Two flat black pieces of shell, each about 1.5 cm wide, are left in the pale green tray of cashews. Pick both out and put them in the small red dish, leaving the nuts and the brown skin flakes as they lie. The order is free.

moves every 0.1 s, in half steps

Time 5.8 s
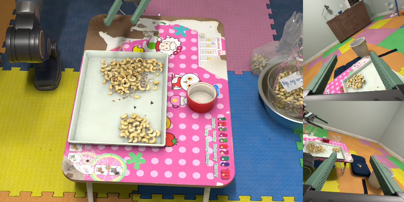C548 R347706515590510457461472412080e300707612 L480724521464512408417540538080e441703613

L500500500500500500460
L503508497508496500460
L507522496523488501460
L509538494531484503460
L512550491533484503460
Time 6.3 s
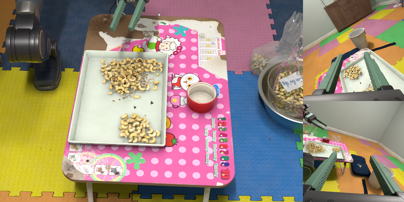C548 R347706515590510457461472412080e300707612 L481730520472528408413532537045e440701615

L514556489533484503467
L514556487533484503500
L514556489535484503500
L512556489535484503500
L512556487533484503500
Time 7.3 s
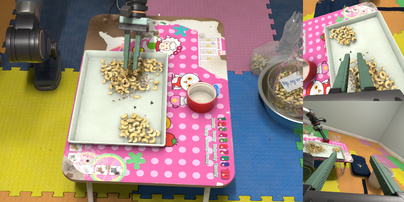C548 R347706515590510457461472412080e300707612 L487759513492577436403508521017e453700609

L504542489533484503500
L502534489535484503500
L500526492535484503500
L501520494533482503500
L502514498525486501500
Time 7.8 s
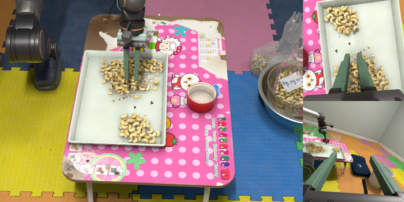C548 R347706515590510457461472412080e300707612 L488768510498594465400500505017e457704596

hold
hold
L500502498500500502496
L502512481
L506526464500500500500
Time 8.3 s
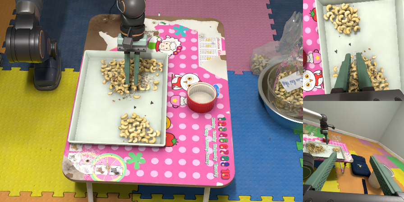C548 R347706515590510457461472412080e300707612 L488770507498595467400499504013e458705592

L511538457
L509546457
L505546466500498500500
L504542479
L502534491
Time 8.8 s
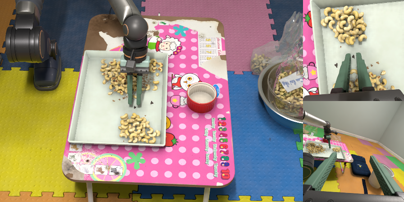C548 R347706515590510457461472412080e300707612 L490782498498595468400499503013e458707579

L501522496
L500510498
hold
hold
L500508502
L502516502
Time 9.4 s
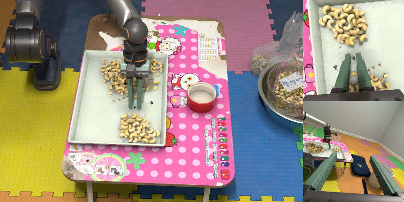C548 R347706515590510457461472412080e300707612 L490784498499595468400500503013e457707577

L500512500
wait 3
L500502500
hold
hold
L500502500500500500496
hold
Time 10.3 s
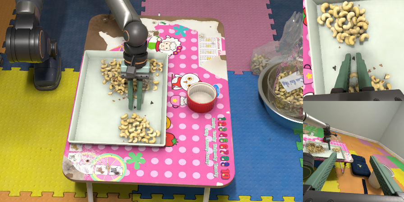C548 R347706515590510457461472412080e300707612 L490786498499595468400500503011e457708576

hold
L500502500500500500497
hold
hold
hold
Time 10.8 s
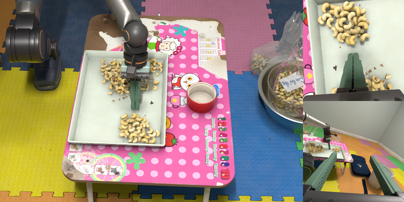C548 R347706515590510457461472412080e300707612 L491787498499595467400500503001e457707576

hold
hold
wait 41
L500494500
L500476500
L506462501
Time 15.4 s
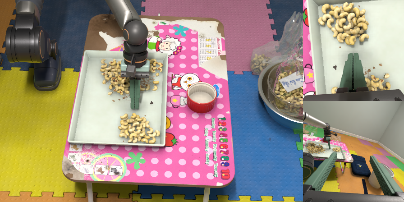C548 R347706515590510457461472412080e300707612 L490784498499595467400500503001e457707577

L513460501
L513470501
L506486501
hold
hold
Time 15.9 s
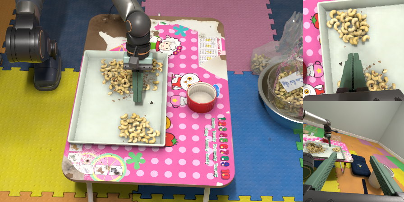C548 R347706515590510457461472412080e300707612 L492778499499595468400500503001e459706579

L525482503503500493500e517490504
L553464507505502487500
L581462513508502480500
L599470515509502477500
L610480515509504476500
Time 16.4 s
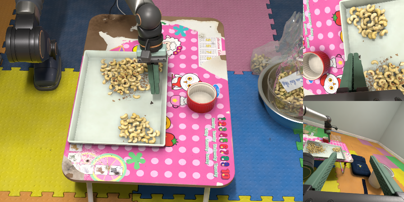C548 R347706515590510457461472412080e300707612 L508771501511596473401513505001e466702579

L612490517509504476500
L604500516509502477500e534474476
L591506515507502478500
L572512513506502482500
L551512507506502489500
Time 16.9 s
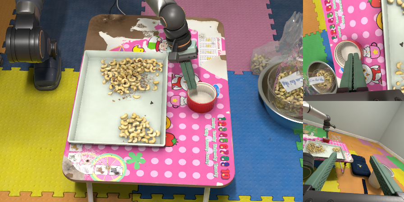C548 R347706515590510457461472412080e300707612 L534771505529593479406532509001e474696572

L529508504503502493500
hold
hold
hold
hold
hold
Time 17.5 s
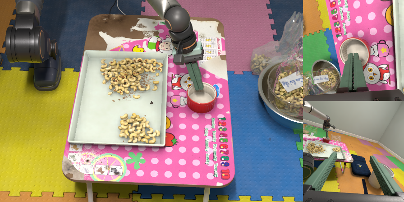C548 R347706515590510457461472412080e300707612 L538772506532593480407534510001e475696570

L503516495
L507532492
L509540492
L509538494
L507530494
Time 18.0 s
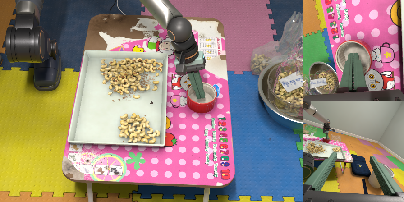C548 R347706515590510457461472412080e300707612 L540781504532593480406534510001e474695561

L503522495500500498512
L502512498
hold
hold
hold
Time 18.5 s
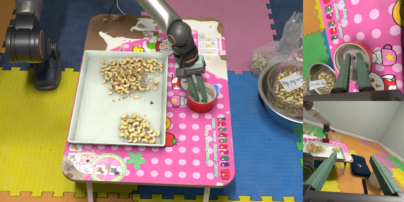C548 R347706515590510457461472412080e300707612 L540783504533592480407535510013e473694557

hold
L498484502
L495466505
L493454506
L485450505500500502503
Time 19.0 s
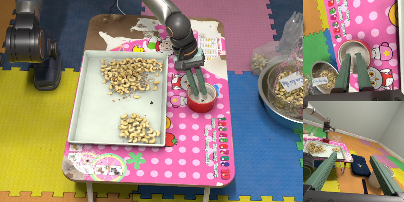C548 R347706515590510457461472412080e300707612 L539775504533592480407535510013e474696565

L460456507496504511500
L432470509494508522500e503502559
L408490510494512530500
L395508508491512533500
L400524509490512531500
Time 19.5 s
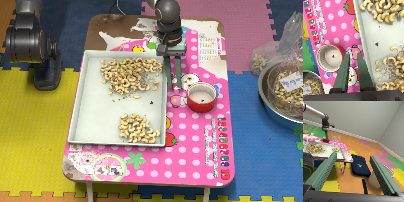C548 R347706515590510457461472412080e300707612 L517771507509596472402514517016e472698580

L414530508491512526500
L434530506494510522500
L454528504496508517500
L476516501
L492506500
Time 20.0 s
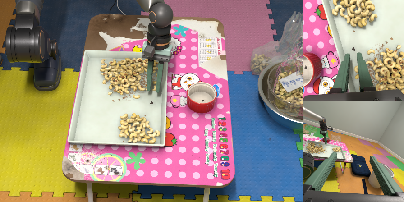C548 R347706515590510457461472412080e300707612 L504777508493594468403500524016e467701583

hold
hold
L497510486500498502500
L494522473500494502500
L494530473500494500500
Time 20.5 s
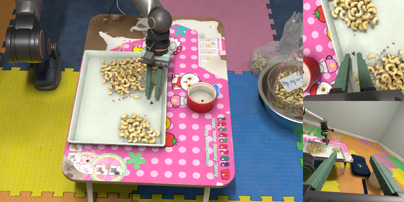C548 R347706515590510457461472412080e300707612 L503781504493594468402499521016e467702579

L496530482500494498500
L498524490
L501518496500498500500
hold
L500502500
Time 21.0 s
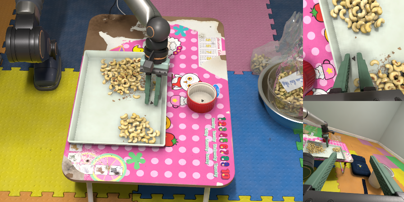C548 R347706515590510457461472412080e300707612 L503786502494594468402500519016e465703574

hold
hold
L500506500
L500510500
L500506500
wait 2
L500504500500500500495
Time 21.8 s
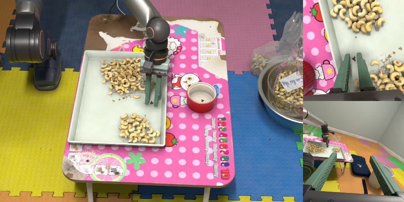C548 R347706515590510457461472412080e300707612 L503786502494594468402500519016e465703574

hold
hold
L496504501502500502497
hold
L498504502500500500497
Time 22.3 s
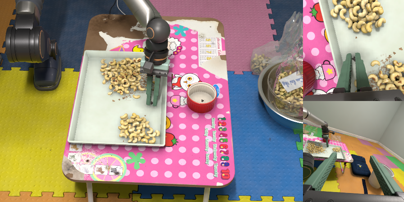C548 R347706515590510457461472412080e300707612 L503786502494595468402500519008e465703573

L500494502
L500478502
L506462501
L513460501
L512468499
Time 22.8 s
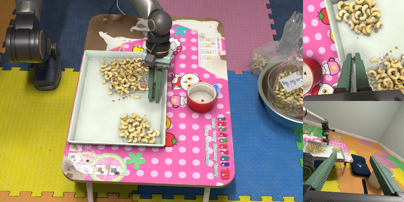C548 R347706515590510457461472412080e300707612 L505779502494594468402500519008e466702576

hold
hold
L500500500
hold
L513488501501498496500e511492506
L536468505505496487500
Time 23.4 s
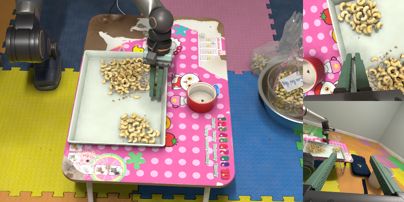C548 R347706515590510457461472412080e300707612 L506777503495595468402501518008e468701578

L565458506507496476500
L594464510510496469500
L609476511511496467500
L605494510510496469500
L575504508506496478500
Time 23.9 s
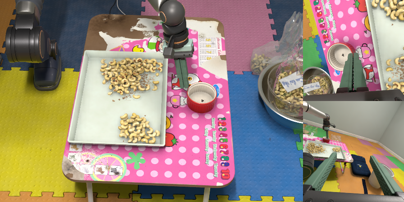C548 R347706515590510457461472412080e300707612 L530770505521595477404525515001e474696574

L534504505504498489500
L506500501501500496500
hold
hold
L481502471493494508500
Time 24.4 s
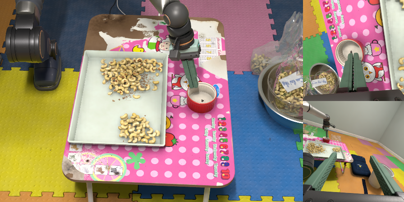C548 R347706515590510457461472412080e300707612 L534770506527594478406530515001e475696573

L461506441485486517500
L445520426480482523500
L441536425481480525500
L452550441482482522500
L467558460482484520500
